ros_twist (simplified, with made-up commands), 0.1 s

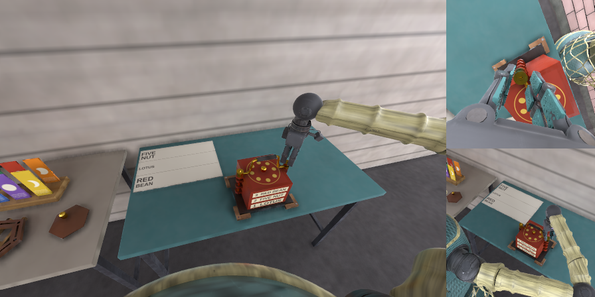R 577 -368 205, 1 0 -100, -73 68 -1, 31. Base. Head -10 41. Camera 133 -15 695, 74 -13 -66, -17 -98 0

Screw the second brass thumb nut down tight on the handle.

twist: {linear: {x: 0.000, y: 0.000, z: 0.000}, angular: {x: -0.04, y: 0.00, z: 1.91}}
gripper: {position: 0.031}
cmd_vel: {linear: {x: 0.000, y: 0.000}, angular: {z: 0.00}}
head: {pan: 0.00, tilt: 0.00}
